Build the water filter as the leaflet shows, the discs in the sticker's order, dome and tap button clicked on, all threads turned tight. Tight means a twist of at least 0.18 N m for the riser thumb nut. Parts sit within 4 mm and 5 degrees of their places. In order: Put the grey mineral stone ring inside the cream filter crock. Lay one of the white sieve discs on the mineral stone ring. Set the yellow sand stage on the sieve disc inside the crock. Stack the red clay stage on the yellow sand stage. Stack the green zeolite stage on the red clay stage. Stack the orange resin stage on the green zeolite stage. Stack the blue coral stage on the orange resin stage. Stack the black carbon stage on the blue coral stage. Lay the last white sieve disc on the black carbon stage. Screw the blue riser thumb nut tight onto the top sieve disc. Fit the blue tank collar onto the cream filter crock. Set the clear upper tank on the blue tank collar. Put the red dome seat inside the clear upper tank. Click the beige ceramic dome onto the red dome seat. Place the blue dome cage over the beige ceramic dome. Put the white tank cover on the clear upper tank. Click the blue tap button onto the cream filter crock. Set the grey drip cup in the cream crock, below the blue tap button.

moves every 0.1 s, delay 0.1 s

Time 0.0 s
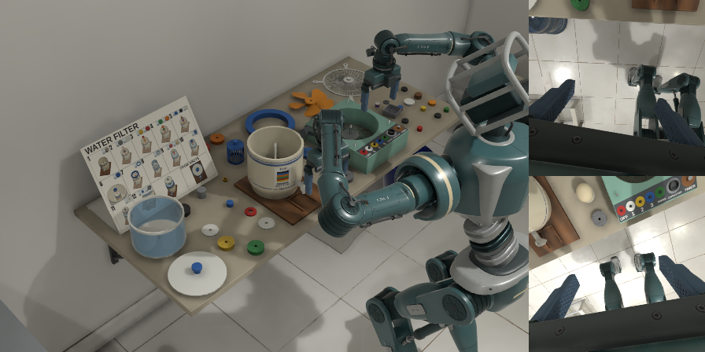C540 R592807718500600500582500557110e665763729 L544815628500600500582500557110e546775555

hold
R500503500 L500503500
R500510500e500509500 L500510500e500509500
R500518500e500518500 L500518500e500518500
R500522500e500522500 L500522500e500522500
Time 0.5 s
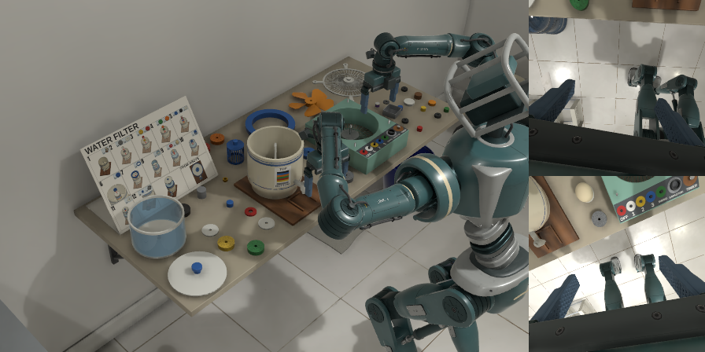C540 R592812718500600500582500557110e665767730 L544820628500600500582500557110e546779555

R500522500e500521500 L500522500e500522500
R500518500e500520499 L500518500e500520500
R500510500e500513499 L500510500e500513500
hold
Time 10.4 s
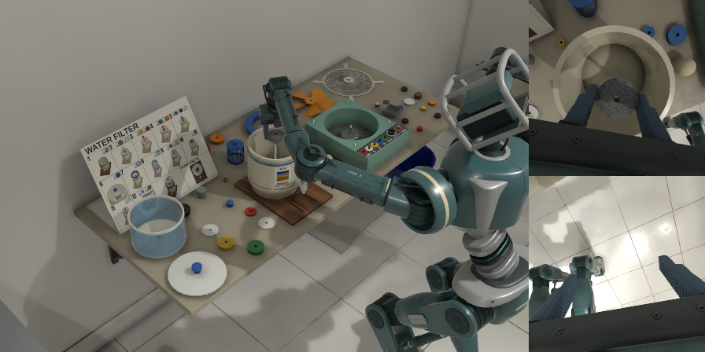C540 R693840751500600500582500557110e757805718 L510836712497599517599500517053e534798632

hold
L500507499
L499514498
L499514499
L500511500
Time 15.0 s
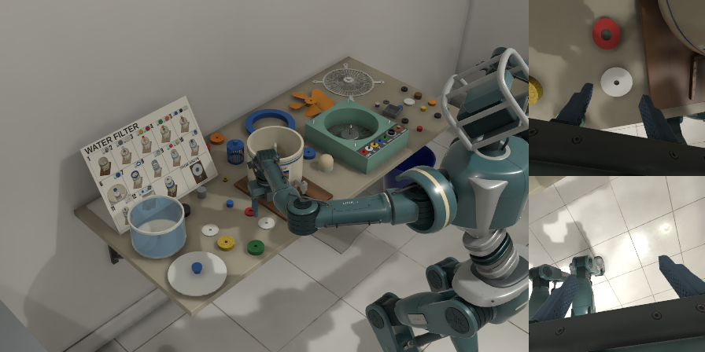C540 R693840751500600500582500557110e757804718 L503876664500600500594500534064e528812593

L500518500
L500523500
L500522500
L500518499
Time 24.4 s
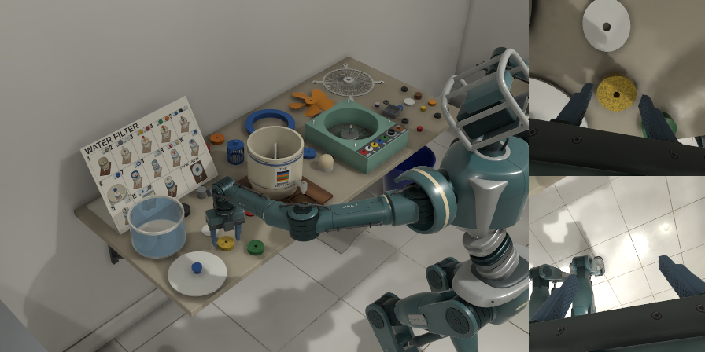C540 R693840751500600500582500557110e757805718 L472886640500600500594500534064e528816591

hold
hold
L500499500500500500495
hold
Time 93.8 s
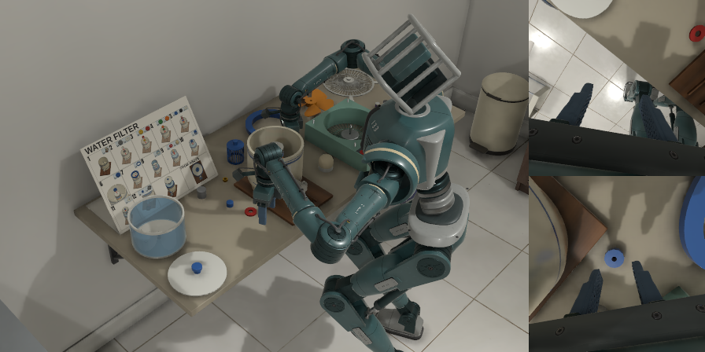C540 R523876750500600500482500598042e580808798 L503840617500600500534500594064e548805558

L498501481
hold
L500500499
hold
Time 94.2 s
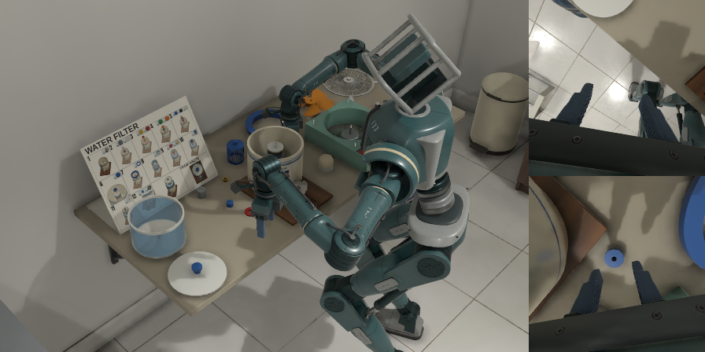C540 R523876750500600500482500598042e580808798 L502840610500600500534500594064e551805556

hold
R499509499
R498518498
R498522497
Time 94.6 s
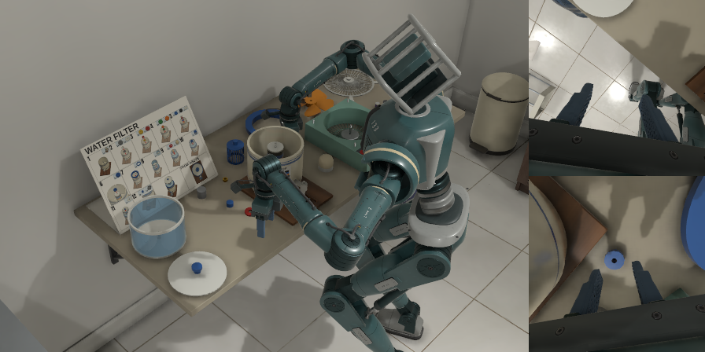C540 R523879750500600500482500598042e580809798 L503840610500600500534500594064e551805556

R499521498
R500517499
R501513499
R500507500500500500500
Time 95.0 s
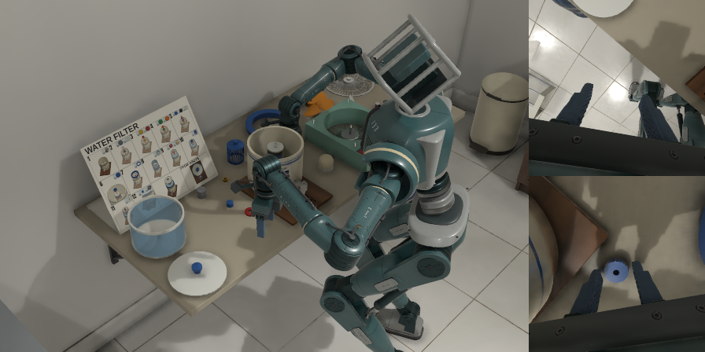C540 R522887749500600500482500598042e578813797 L502840610500600500534500594064e551805556

hold
hold
R500499500500500500494
hold
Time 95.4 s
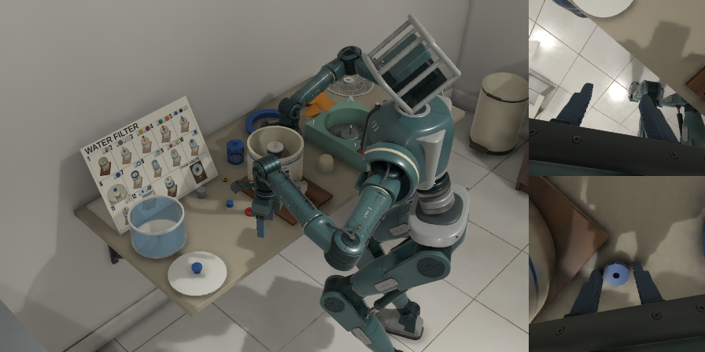C540 R522888749500600500482500598038e578814796 L502840610500600500534500594064e551805556

R500500500500500500494
R500500500500500500494
R500500500500500500494
R500500500500500500494
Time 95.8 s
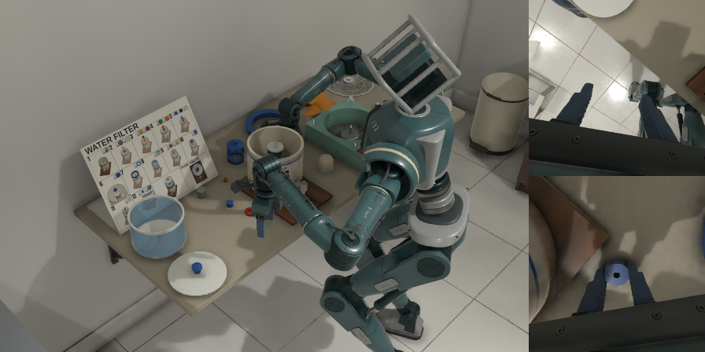C540 R522888749500600500482500598029e578814796 L502840610500600500534500594064e551805556

hold
R500500500500500500494
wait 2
R500491500
R500480502500502500500
R502470507500505500500
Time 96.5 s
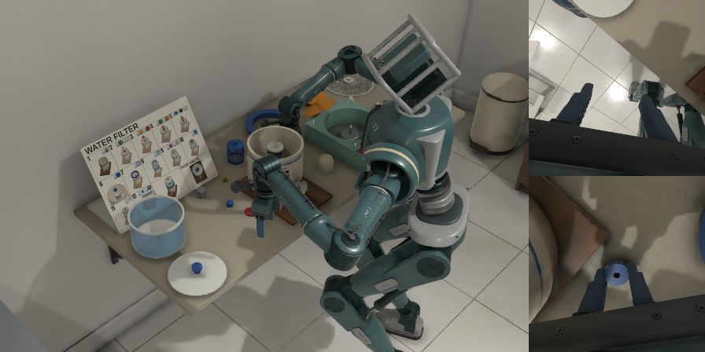C540 R522885749500600500483500598029e578814796 L502840610500600500534500594064e551805556

R505463512500508499500
R506456514500511500500
R505450511500512500500
R502447504500513499500
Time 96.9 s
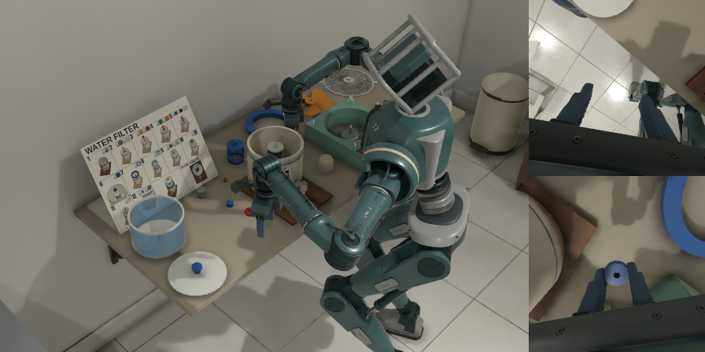C540 R525865754499600500499500600029e584804801 L502840610500600500534500594064e551805556

R499447495500513499500
R496450484500512500500e490473490
R493455474501512500500
R489463465501513499500
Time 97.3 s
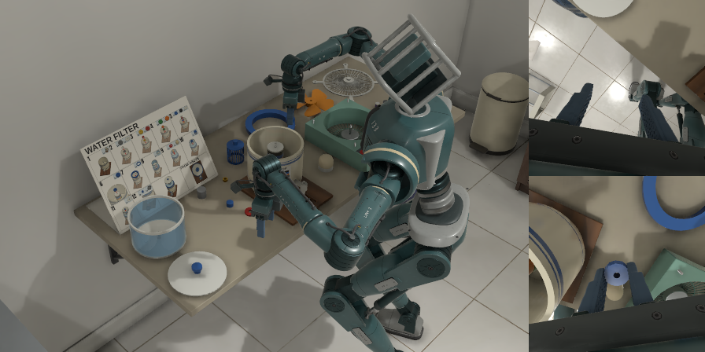C540 R523843748500600500518500598029e580793797 L503840610500600500534500594064e551805556

R486471458500513499500
R484481453499513500500
R483491450499513501500
R483501451500512501500
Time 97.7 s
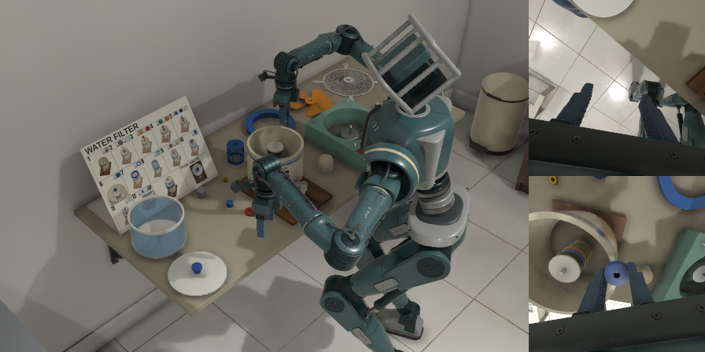C540 R516834728500600500537500593029e567788783 L502840610500600500534500594064e551805556

R484508455500511500500
R488510466500509500500
R493509477499506501500
R497506489
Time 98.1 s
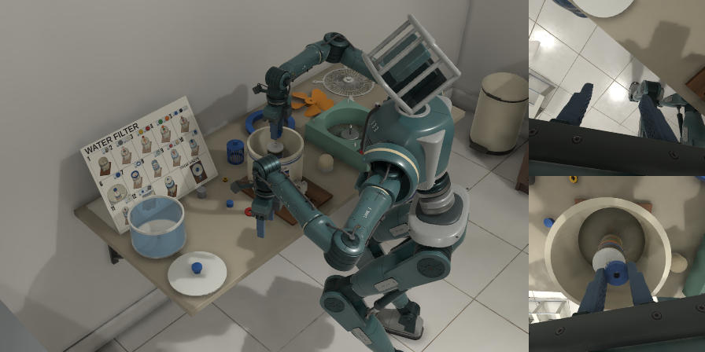C540 R511837713500600500549500587029e558788771 L502840610500600500534500594064e551805556

R499502497500501500500
hold
hold
R500504500
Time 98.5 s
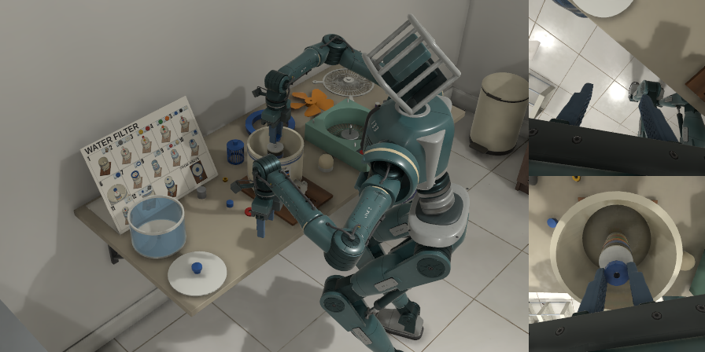C540 R511838712500600500550500587029e558788770 L502840610500600500534500594064e551805556

R500508499e500500500
R500509499
R500507500
R500507500
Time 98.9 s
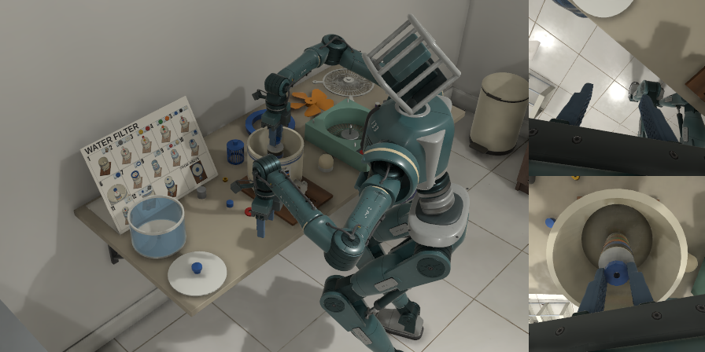C540 R511841712500600500550500587029e558789770 L502840610500600500534500594064e551805556

R500507500
hold
hold
R500500500
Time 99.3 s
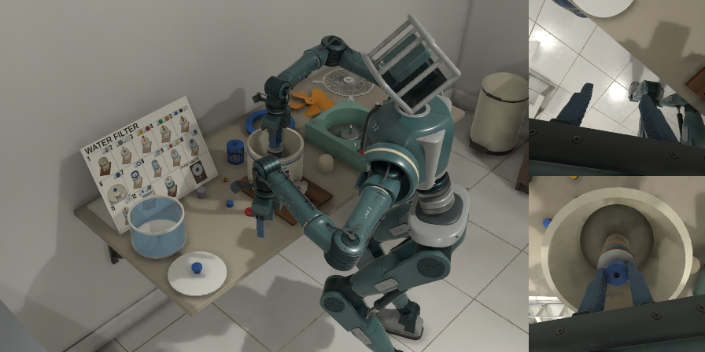C540 R511843712500600500550500587029e557790770 L502840610500600500534500594064e551805556

hold
R500500500500503500500
R500500500500523500500
R500500500500544500500
R500500500500553500500
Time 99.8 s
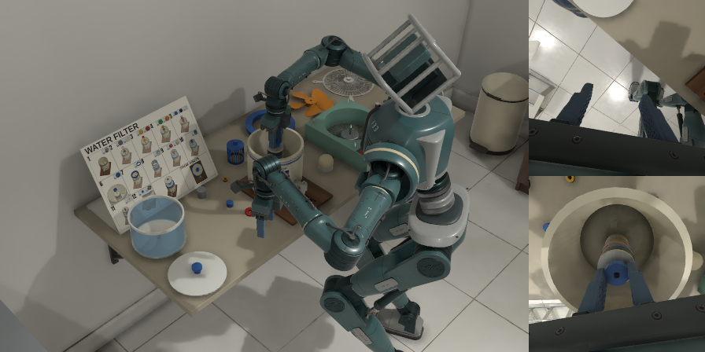C540 R511843712500600500562500579029e558790770 L502840610500600500534500594064e551805556

R500500500499555499500
R501500500499556499500e502491499
R501500500500556500500
R501500500500555499500
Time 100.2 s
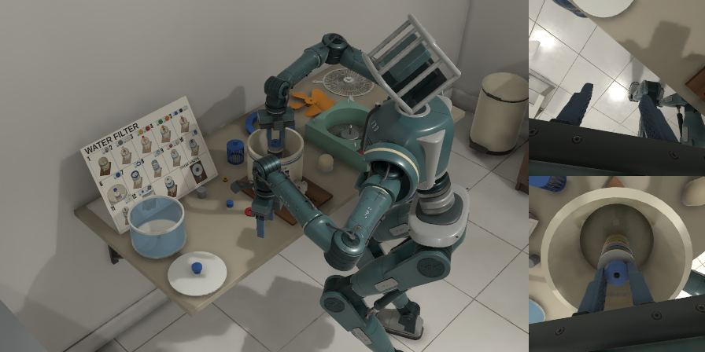C540 R510843712500600500600500498029e558786770 L502840610500600500534500594064e551805556

R501500500500555499500
R501500500500556499500
R501500500500556499500
R501501500500555499500e502489496
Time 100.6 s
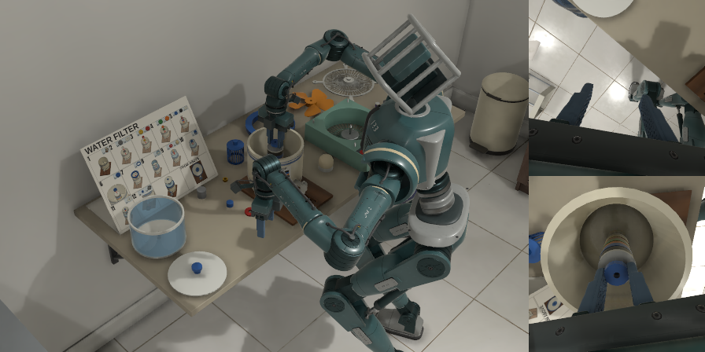C540 R510843712499600500566500425029e559782769 L502840610500600500534500594064e551805556

R502501500500555499500
R502501500500556499500
R502501500500556499500
R502501500499555499500
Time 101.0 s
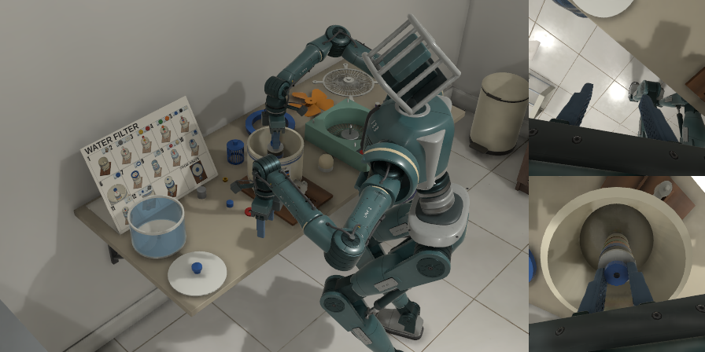C540 R510843712499600500488500401029e560778767 L502840610500600500534500594064e551805556

R502501499499555499500
R502501499499556499500e503487493
R502501499499556499500
R502501499499555499500
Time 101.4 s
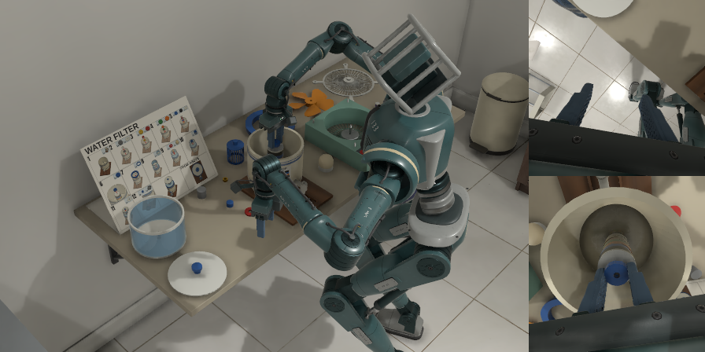C540 R510843712499600500425500434029e561774765 L502840611500600500534500594064e551805556

R502501499499555499500
R501501499499556499500
R501501499499552499500
R501501499500532499500
